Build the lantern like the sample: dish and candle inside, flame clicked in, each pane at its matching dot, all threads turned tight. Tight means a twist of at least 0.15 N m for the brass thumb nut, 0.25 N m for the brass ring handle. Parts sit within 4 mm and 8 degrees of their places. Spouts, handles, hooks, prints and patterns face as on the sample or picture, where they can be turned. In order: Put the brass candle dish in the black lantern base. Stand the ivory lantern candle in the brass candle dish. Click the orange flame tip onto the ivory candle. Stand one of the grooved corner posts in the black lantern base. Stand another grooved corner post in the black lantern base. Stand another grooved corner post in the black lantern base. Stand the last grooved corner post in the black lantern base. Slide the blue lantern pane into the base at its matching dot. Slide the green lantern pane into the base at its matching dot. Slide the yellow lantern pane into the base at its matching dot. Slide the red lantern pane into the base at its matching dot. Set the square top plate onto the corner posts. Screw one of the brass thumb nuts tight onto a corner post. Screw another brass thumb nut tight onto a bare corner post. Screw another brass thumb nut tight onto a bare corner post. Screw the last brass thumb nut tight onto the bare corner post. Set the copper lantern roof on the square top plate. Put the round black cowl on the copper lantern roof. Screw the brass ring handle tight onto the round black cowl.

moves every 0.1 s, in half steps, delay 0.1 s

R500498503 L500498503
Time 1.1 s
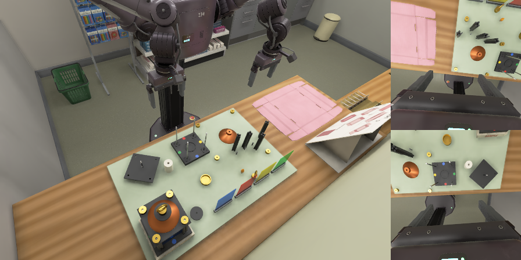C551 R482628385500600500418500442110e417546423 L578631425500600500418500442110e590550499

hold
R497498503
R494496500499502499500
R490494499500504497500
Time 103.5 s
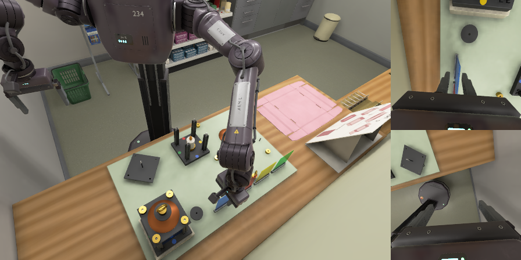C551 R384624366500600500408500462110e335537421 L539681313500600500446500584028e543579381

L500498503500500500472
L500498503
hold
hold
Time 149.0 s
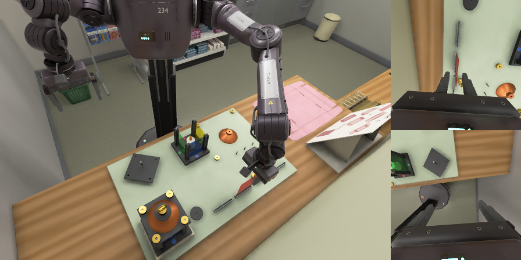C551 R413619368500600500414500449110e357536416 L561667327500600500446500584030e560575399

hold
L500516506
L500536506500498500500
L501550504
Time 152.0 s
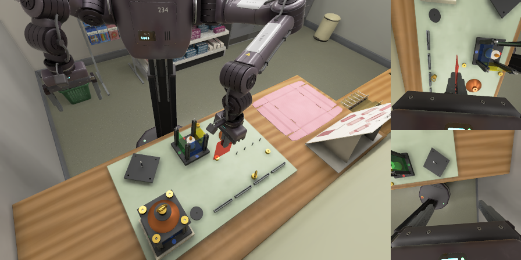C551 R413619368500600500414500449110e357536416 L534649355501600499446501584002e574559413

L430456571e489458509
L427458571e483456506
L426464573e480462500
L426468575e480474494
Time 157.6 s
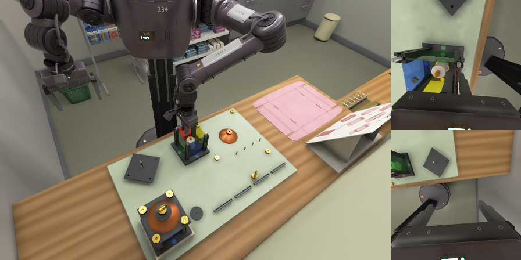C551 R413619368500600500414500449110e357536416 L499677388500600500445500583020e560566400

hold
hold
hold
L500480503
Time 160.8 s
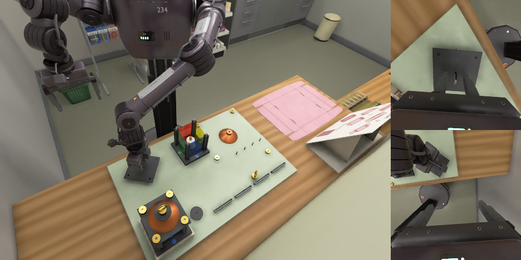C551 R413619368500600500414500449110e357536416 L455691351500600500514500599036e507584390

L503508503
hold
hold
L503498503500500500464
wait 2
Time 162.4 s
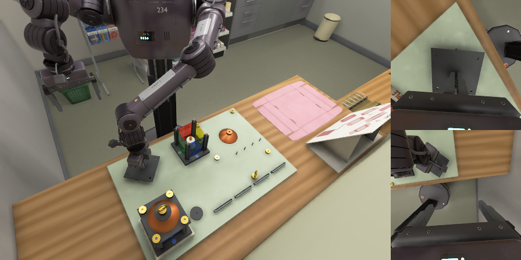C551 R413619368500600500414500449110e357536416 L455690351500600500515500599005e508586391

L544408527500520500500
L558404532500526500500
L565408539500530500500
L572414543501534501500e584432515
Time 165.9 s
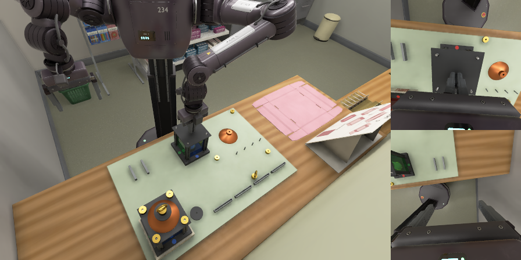C551 R413619368500600500414500449110e357536416 L506664379500600500584500555005e565559405

hold
L501500501500500500517
hold
hold
hold
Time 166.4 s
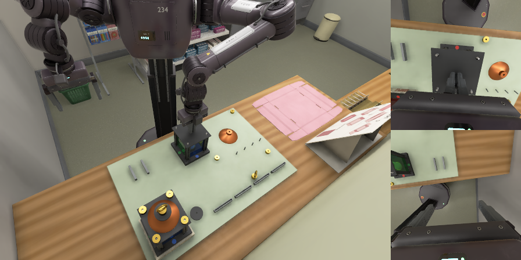C551 R413619368500600500414500449110e357536416 L506664378500600500584500555005e565559405

hold
L500500503
hold
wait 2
L501478501
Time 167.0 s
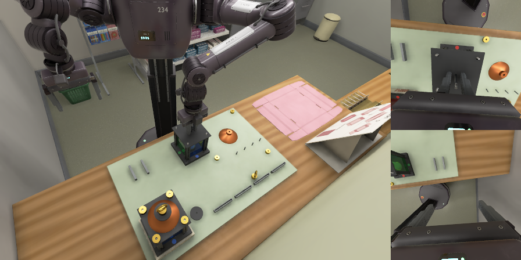C551 R413619368500600500414500449110e357536416 L506664379500600500584500555022e565559405

L503454503
L510428504500498500500e513462524
L525416503500492500520e523456537
L561450501500482500500
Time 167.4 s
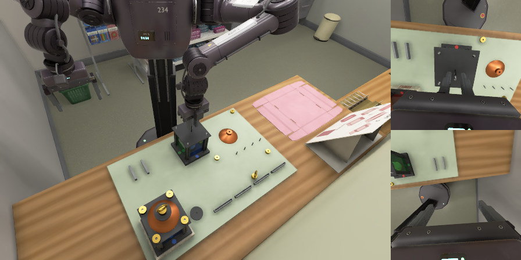C551 R413619368500600500414500449110e357536416 L507655379500600500583500555022e567554408

L596498502500474500500
L613530499500470500500
L613542499500470500500
L612546501500470500500e544532552
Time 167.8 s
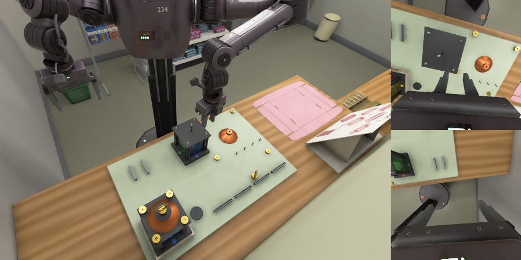C551 R413619368500600500414500449110e357536416 L525651378500600500572500569042e579555421

L607544502500470500500e534528548
L605542502499470499500e533540549
L607544502499470499500e529544545
L609544501501470499500e521538535
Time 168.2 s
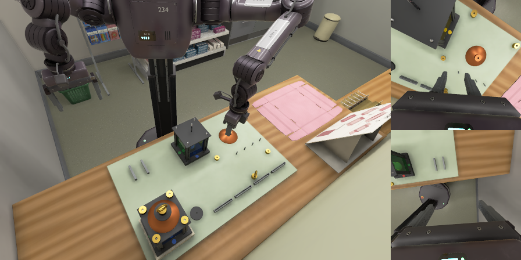C551 R413619368500600500414500449110e357536416 L549661378499600500554500584042e589563434

L609544501501470499500e516536530
L607544499499472499500e511534525
L606542498499472499500e509530517
L606542501499470499500
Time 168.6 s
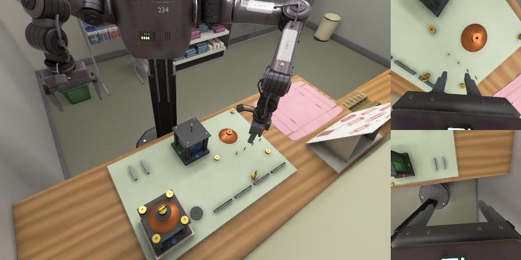C551 R413619368500600500414500449110e357536416 L574672377499600500534500594042e593571442

L602546502499470499500
L581550501499478499500
L554552500499484499500
L524540498
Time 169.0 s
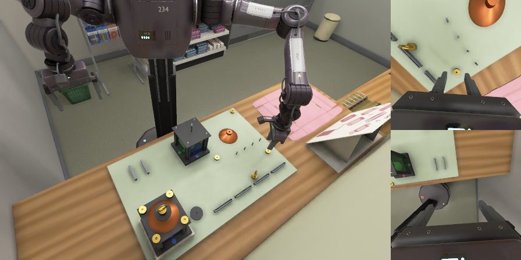C551 R413619368500600500414500449110e357536416 L596683377500600500513500599042e593576442

L504526501
L496512501
hold
hold
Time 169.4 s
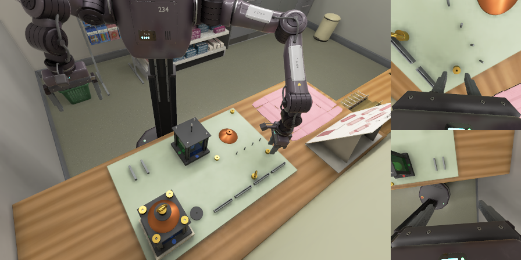C551 R413619368500600500414500449110e357536416 L600690377500600500510500600042e592579439

hold
hold
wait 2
L496496501
hold
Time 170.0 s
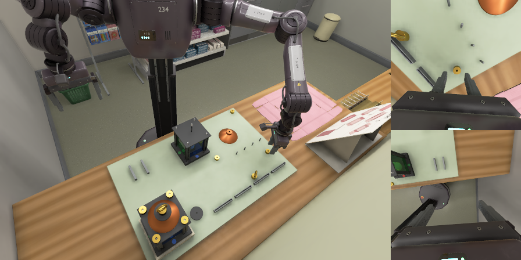C551 R413619368500600500414500449110e357536416 L599690377500600500510500600042e592579439

hold
hold
L494508506
L493520507
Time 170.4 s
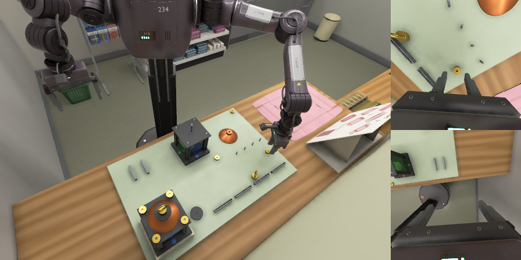C551 R413619368500600500414500449110e357536416 L599690377500600500510500600042e592578439

L494528506
L496530501
L496524501
L497514503
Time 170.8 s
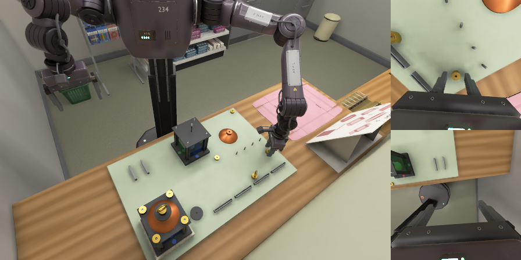C551 R413619368500600500414500449110e357536416 L598697378500600500510500600042e592581437

L500504503500498500500
hold
hold
L496498501500500500475
hold
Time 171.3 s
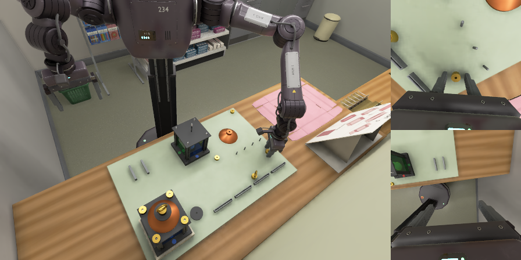C551 R413619368500600500414500449110e357536416 L598698378500600500509500600042e591582436

L499498501
hold
hold
hold
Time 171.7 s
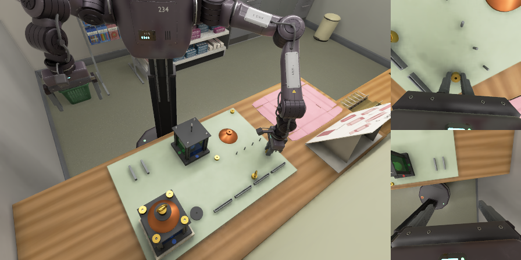C551 R413619368500600500414500449110e357536416 L598698378500600500509500600022e591582436

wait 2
L494478503
L486456500500496500500
L460440495500482500500
L432436492501468499500
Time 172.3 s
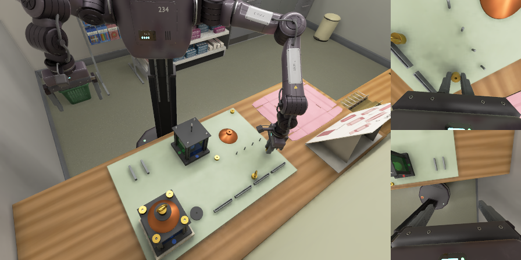C551 R413619368500600500414500449110e357536416 L596692377500600500505500600022e592580438

L411440488501460499500
L399450485500454500500
L397456485500452500500
L398458486501452501500
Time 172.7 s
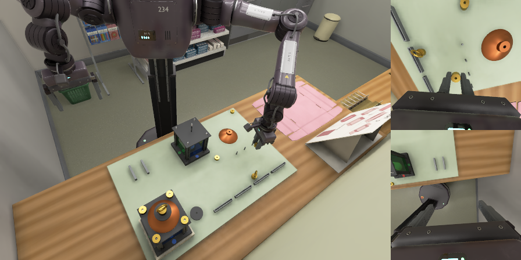C551 R413619368500600500414500449110e357536416 L576680374501600500474500596022e592578439

L398458486501452501500
L398456486500452500500e480488455
L398456486500452500500e476488448
Re503500497 L398456486499452501500e469482444
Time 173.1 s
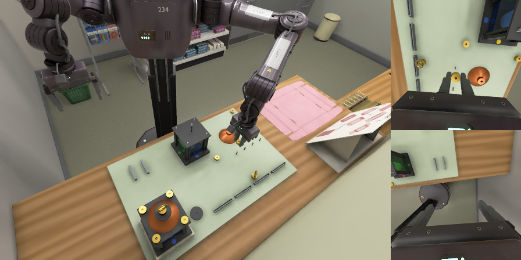C551 R413619368500600500414500449110e357536416 L554670371501600500441501581022e589576432

L397458485499452501500e459466437
L397458485501452501500e451454432
L398460486501450501500e440446432
L398464486500450500500e435454435
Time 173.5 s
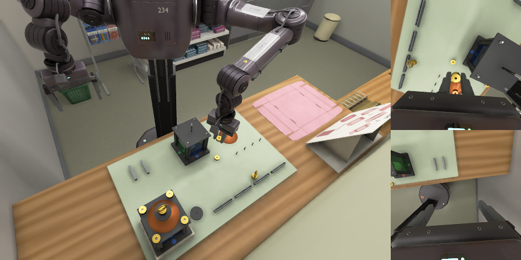C551 R413619368500600500414500449110e357536416 L531661367500600500416500554022e581569419

L395466487500450500500e430466440
L398468486500452503500e428472445
L417490491499460501500e437490455
L439512493500470500500
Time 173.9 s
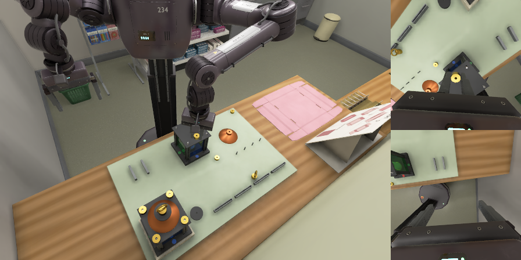C551 R413619368500600500414500449110e357536416 L508655363500600500402500520022e566560406

L469520497501484501500
L493520499
L504516501
L504512504497500500500
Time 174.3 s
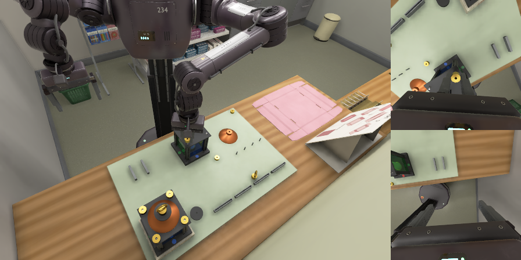C551 R413619368500600500414500449110e357536416 L502659362500600501400500510022e559562400

L501506504
L500500503500500500500
hold
hold
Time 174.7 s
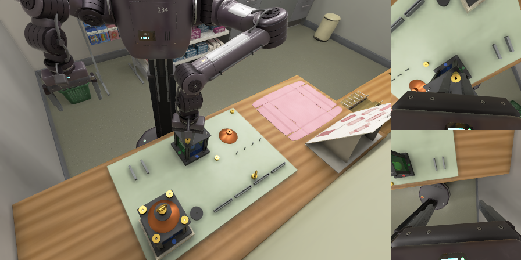C551 R413619368500600500414500449110e357536416 L502660363500600500400500509022e559563400

hold
hold
L504500504
hold
hold
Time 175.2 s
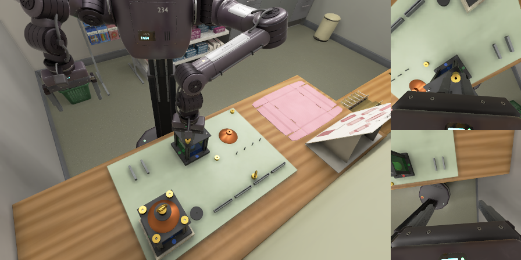C551 R413619368500600500414500449110e357536416 L502660363500600500400500510022e560563400

L503498503
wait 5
L501502501
L501506499
L500508500
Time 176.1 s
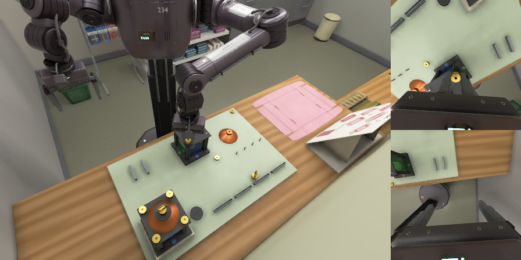C551 R413619368500600500414500449110e357536416 L502661363500600500400500510022e560564401

L501508501
L501508501
L501510501
L501508501
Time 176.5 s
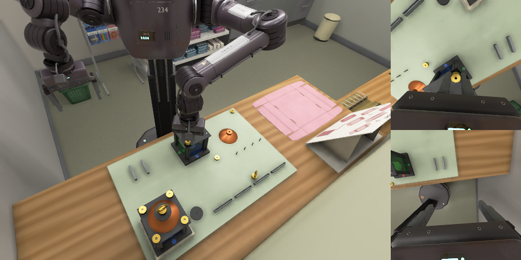C551 R413619368500600500414500449110e357536416 L502663362500600500400500510022e559565400

hold
hold
L501500501500546500500
L501500501500594500500e489478497
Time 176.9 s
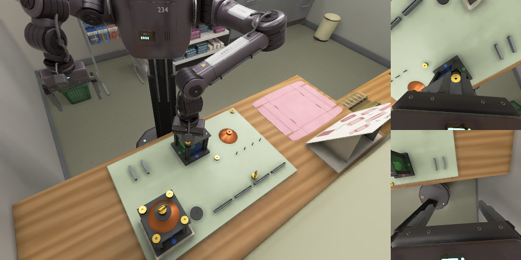C551 R413619368500600500414500449110e357536416 L502664362500600500400500510022e559565400

L500500503500608500500
L500500503500610500500e482474496
L500500503499610501500
L501500504499610501500
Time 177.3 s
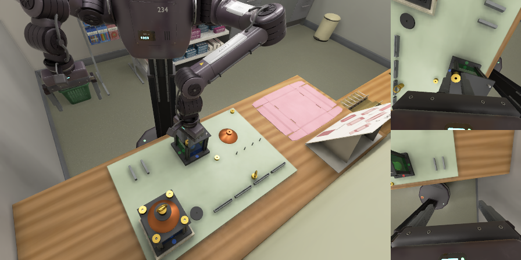C551 R413619368500600500414500449110e357536416 L502664363500600500436500576022e557560400

L501500504500610500500e480474497
L501500504500610500500
L503500503499610501500e493494499
L503500503500610500500
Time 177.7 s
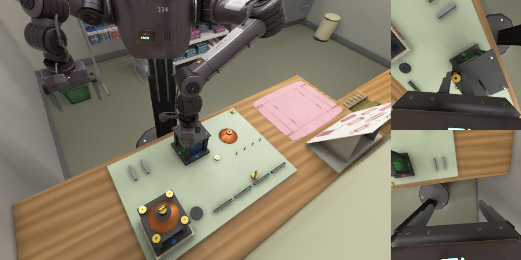C551 R413619368500600500414500449110e357536416 L502664363500600500515500599022e554554400

L503500503500610500500e499502499
L503500503500608500500e504510499
L503502503500610500500
L503502503500610500500e501506499
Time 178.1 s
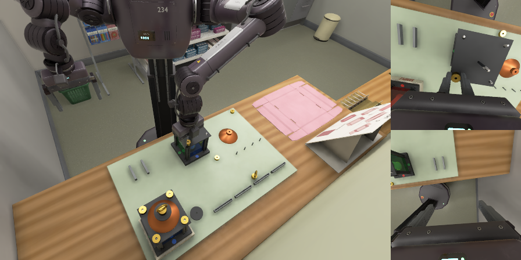C551 R413619368500600500414500449110e357536416 L502664363500600500584500555022e554554400

L504502501500610500500
L504502501501610501500e501506499
L504502501500610500500
L504502501500610500500e497504497
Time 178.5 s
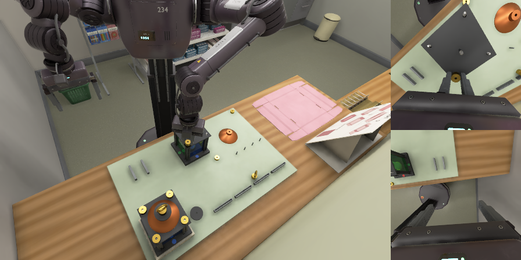C551 R413619368500600500414500449110e357536416 L502664363500600500596500473022e554554400

L504502501501610501500
L503502500501608501500e497504497
L503502500500608500500e500508497
L503502500500610500500e500508497
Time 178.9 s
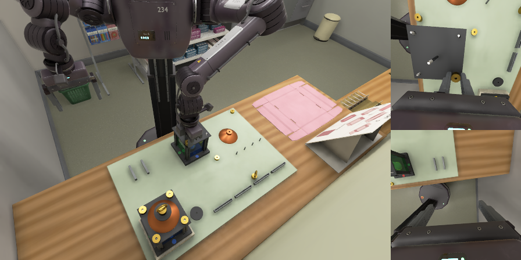C551 R413619368500600500414500449110e357536416 L503664363500600500544500410022e554554400

L503502500500610500500e500508497
L503502500500610500500
L501502501500610500500
L501502501500602500510
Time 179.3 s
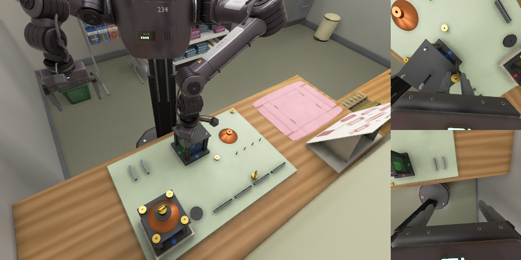C551 R413619368500600500414500449110e357536416 L503664363500600500462500408022e554554400

L501502501500562500508
L501502501500520500500
hold
hold
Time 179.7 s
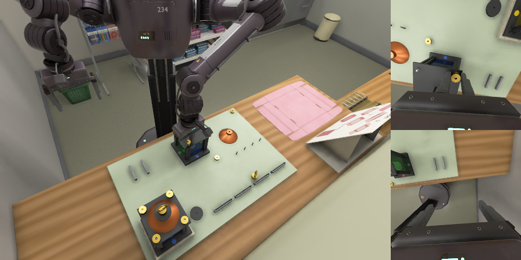C551 R413619368500600500414500449110e357536416 L503664362500600500423500437030e551550400

L503498503500500500500
L501498504500492500500
L501498504500450500500
L501498504500408500500
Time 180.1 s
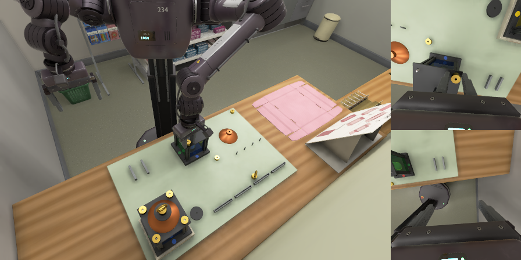C551 R413619368500600500414500449110e357536416 L503664362500600500424500435030e551551400

L503498503500390500500
L503500503500386500500
L501500504500384500500
L501498504500384500500
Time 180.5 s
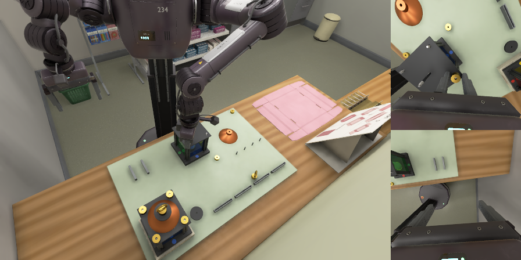C551 R413619368500600500414500449110e357536416 L503664363500600500493500400030e556557400

L501498504500384500500
L499500504500386500500
L500500503499386499500
L500500503500386500500e500520497
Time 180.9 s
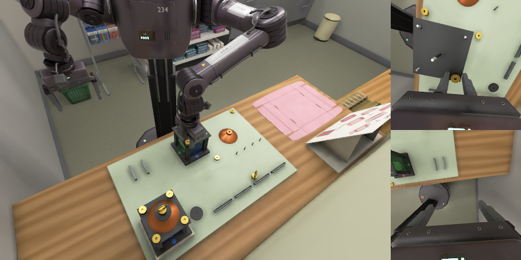C551 R413619368500600500414500449110e357536416 L503664363500600500573500432030e559564400

L499500504500386500500
L500498503500386500500e499506499
L500498503500384500500
L499498501500384500500e494498497
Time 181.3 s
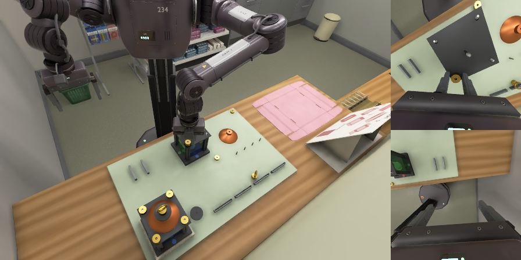C551 R413619368500600500414500449110e357536416 L502664363500600500599500513030e560567400

L501500501500386500500e494496497
L500498500500386500500e497506497
L499500501500386500500e497504497
L501500501500386500500e494502497
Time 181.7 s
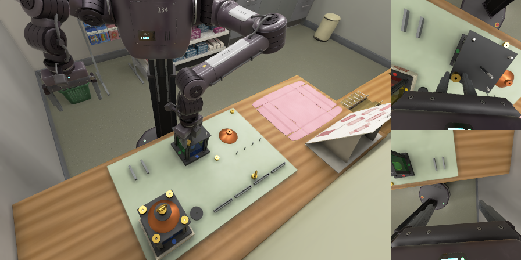C551 R413619368500600500414500449110e357536416 L502664363500600500552500585030e560568400

L501498501500386500500e494498497
L501498501500384500500e499500499
L501498501500384500500e494498497
L503498500500386500500e499502499
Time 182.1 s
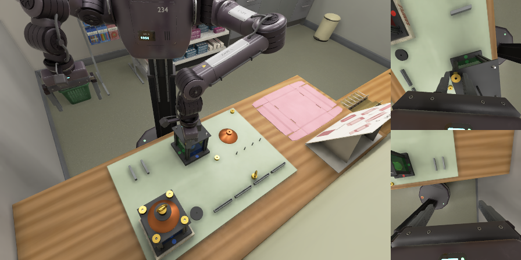C551 R413619368500600500414500449110e357536416 L502664363500600500467500594030e560567400

L503498500500386500500e499500499
L503500503500384500500e499500499
L501500501500384500500
L501500501500394500487
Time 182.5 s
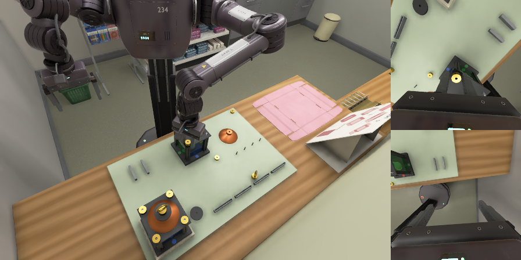C551 R413619368500600500414500449110e357536416 L502664362500600499406500534030e560567400

L503498503500434500500
L503498503
hold
hold
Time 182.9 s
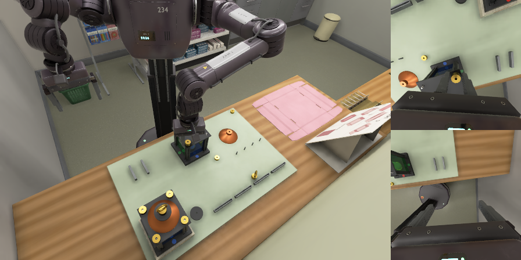C551 R413619368500600500414500449110e357536416 L503664362500600500401500484027e561571400

L501500504500500500500
hold
hold
L501500504500550500500e490486496
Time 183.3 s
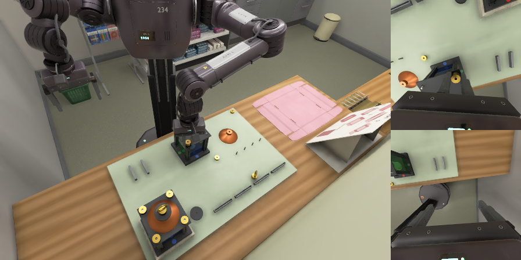C551 R413619368500600500414500449110e357536416 L502664362500600500401500484022e561571400

L500500503500598500500
L499500504500614500500
L501500504500616500500e489476497
L501500504500616500500
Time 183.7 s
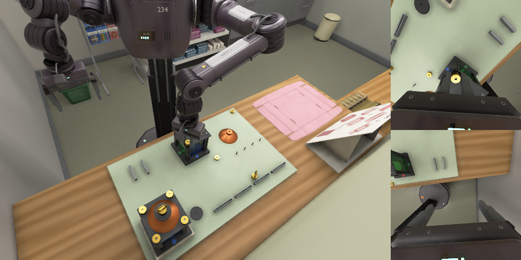C551 R413619368500600500414500449110e357536416 L502664362500600500414500552022e560567400

L501500504500614500500e486474497
L503500506500614500500
L503500506500614500500
L504500504500614500500e483474497
